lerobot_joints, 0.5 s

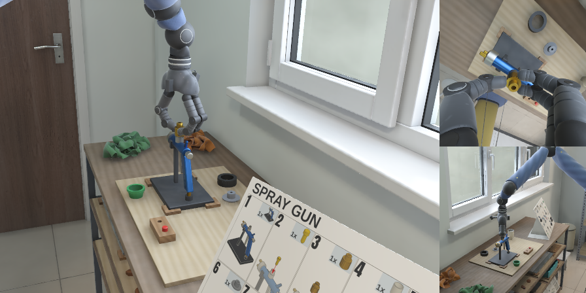R joints 131 11 -137 103 -46 31 -112, 760 -27 197, -1 0 -100, 34 -94 0, 17, tips 0 -21 158, 15 18 160, -15 19 160. Torso joints 602. Camera 152 -1059 603, 55 76 -35, 82 -58 3
{"j1.pos": 130.7, "j2.pos": 11.2, "j3.pos": -136.6, "j4.pos": 103.2, "j5.pos": -46.1, "j6.pos": 31.1, "j7.pos": -112.1, "grip.pos": 11, "thumb_x.pos": 0.0, "thumb_y.pos": -21.1, "thumb_z.pos": 158.1, "index_x.pos": 15.2, "index_y.pos": 17.7, "index_z.pos": 160.1, "middle_x.pos": -15.2, "middle_y.pos": 18.5, "middle_z.pos": 160.0, "t1.pos": 602.4}

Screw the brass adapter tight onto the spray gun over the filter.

{"j1.pos": 124.7, "j2.pos": 16.0, "j3.pos": -126.9, "j4.pos": 101.9, "j5.pos": -57.9, "j6.pos": 27.5, "j7.pos": -69.0, "grip.pos": 1, "thumb_x.pos": 0.0, "thumb_y.pos": -9.9, "thumb_z.pos": 152.2, "index_x.pos": 15.2, "index_y.pos": 7.7, "index_z.pos": 155.2, "middle_x.pos": -15.2, "middle_y.pos": 8.5, "middle_z.pos": 155.0, "t1.pos": 602.1}
